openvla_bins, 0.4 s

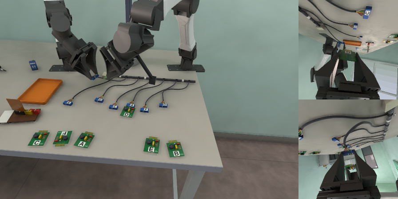R -227 -98 715, 65 73 21, 48 -61 63, 31. L -128 -89 633, -77 28 58, -35 58 -73, 44. Camera 463, 4 -78 -63

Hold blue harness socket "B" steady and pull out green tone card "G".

125 132 123 131 146 146 72 147 132 121 127 124 124 115
